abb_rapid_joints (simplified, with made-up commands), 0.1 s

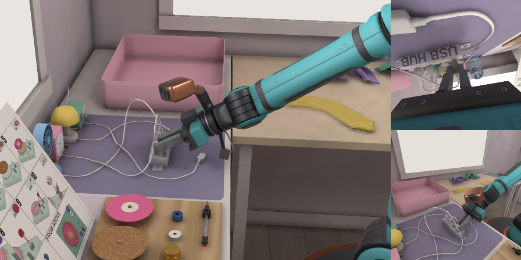R joints 46 -12 141 109 22 -123, 505 -343 53, 81 -32 -48, 37 93 0, 15. Base. Camera 811 813 727, -28 -84 -47, -95 31 2
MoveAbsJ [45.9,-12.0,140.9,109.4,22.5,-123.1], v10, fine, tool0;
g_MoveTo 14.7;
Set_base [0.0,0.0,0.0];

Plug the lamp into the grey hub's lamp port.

MoveAbsJ [45.8,-11.7,141.1,110.5,22.5,-124.2], v50, fine, tool0;
g_MoveTo 0.0;
Set_base [0.1,0.0,0.0];
